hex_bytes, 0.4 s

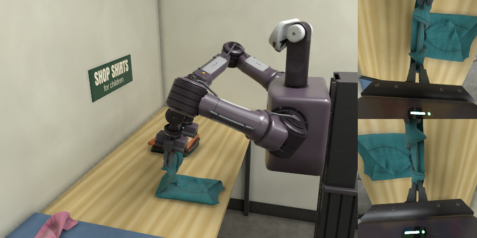R -18 608 1296, -19 98 6, -93 -20 30, 5. L -65 607 1161, -19 98 6, 93 20 -31, 8. Base. Camera 1539, -1 35 94, 100 4 0

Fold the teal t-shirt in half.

8007D67DD7F6800800FAE80182A7DD80A800800ED77F67FF800
